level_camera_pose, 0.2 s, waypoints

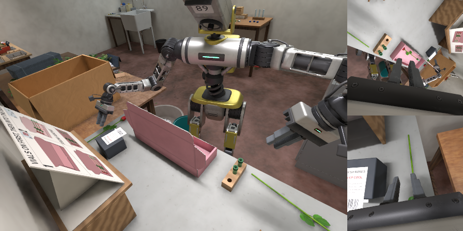R -493 645 796, -40 77 -50, -78 0 63, 26. L 233 392 342, -55 80 23, -80 -59 12, 17. Base. Camera 1535, -7 62 78, 99 11 0
R377661449460577450422500563026 L558598336445580523420441512017 B500500500

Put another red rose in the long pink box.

R374667451457578455427500569026
